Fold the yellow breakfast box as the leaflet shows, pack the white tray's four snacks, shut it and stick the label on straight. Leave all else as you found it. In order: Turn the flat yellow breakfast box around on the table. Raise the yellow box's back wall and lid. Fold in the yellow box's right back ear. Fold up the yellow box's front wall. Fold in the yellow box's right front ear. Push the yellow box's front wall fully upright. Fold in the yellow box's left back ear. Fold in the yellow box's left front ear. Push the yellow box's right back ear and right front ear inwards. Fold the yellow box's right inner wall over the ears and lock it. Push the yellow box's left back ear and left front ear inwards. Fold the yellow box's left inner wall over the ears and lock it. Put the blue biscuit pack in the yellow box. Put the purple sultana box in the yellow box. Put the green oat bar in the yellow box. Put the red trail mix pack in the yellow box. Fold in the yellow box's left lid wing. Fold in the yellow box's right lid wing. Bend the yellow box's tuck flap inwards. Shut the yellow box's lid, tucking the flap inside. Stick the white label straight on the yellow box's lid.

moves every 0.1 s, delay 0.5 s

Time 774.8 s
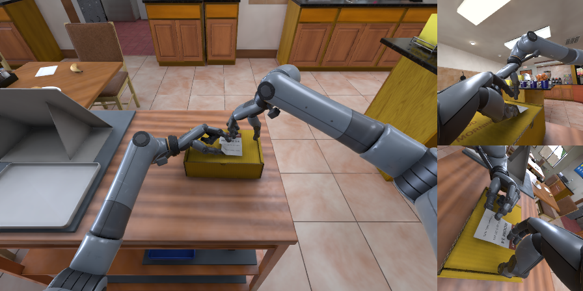C545 R525613376513599498409513539055t517511624i527583625m506582624r484583621e594571299 L504614361586550489455565438010t516467625i526425626m506455565r486457558e432620269 E500545

L493499481t501505501
Ri500499501 L486500487t499508502
L479499498500500502500i500498499
Ri500497501 L474497510500500506500t499504501i500497499
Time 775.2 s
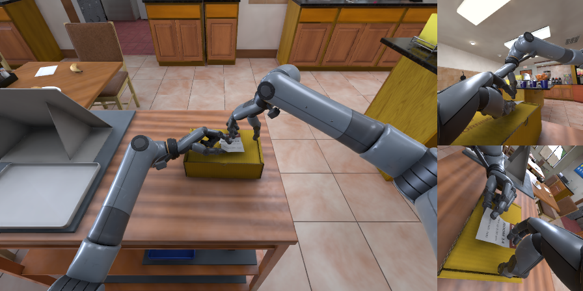C546 R524613376513599498409512538056t517511624i527585625m506582624r484583621e594571299 L504614357586550489455564438000t517453621i526422626m506455565r486457558e431622265 E500545

Ri500497500 L472495520501500511500i500498499
R502505500i500497500 L474495526501500515500
R503505500i500497499 L480499525501500514500
Ri500496500 L487505518501500510500
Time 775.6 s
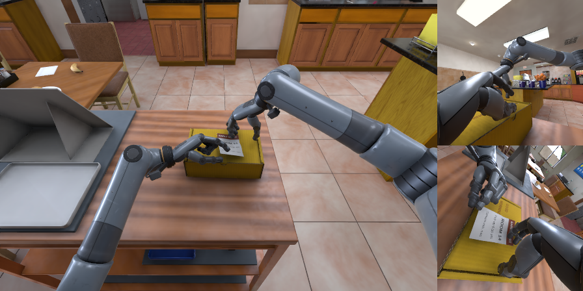C545 R525613376513599499409512539057t517511624i527587625m506582624r484583621e594571299 L501613349586550489455565438003t519458622i526422626m506455565r486457558e428623258 E500545

L494509509501500505500t500499500
Ri500496500 L498510503
R502505500i500496500 L499508501
Ri500496500
